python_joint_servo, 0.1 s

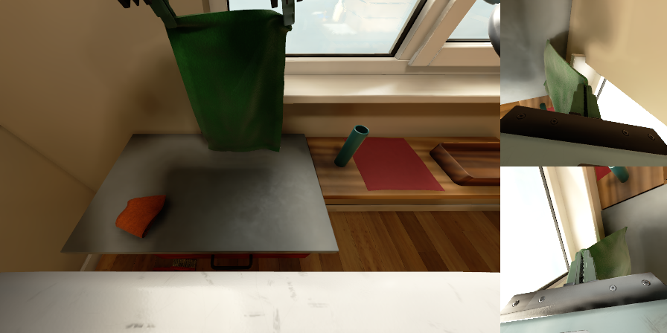R joints 140 9 -84 70 73 -105 -30, 612 -74 573, 55 -26 -79, -82 0 -57, 3. L joints 140 33 -84 85 88 -85 -39, 613 158 567, 55 -14 -82, 83 0 56, 3. Torso joints 429. Base. Head 0 52. Camera 177 0 653, 62 0 -79, 0 -100 0
right.servo_j([2.450, 0.154, -1.463, 1.226, 1.269, -1.829, -0.525])
right.gripper.move(0.003)
left.servo_j([2.444, 0.576, -1.461, 1.478, 1.541, -1.484, -0.679])
left.gripper.move(0.003)
torso.move(0.429)
base.move(0.000, 0.000, 0.000)
head.move(0.001, 0.907)

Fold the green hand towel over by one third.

right.servo_j([2.450, 0.155, -1.464, 1.227, 1.268, -1.829, -0.522])
right.gripper.move(0.000)
left.servo_j([2.444, 0.577, -1.462, 1.480, 1.538, -1.484, -0.677])
left.gripper.move(0.000)
head.move(0.002, 0.908)
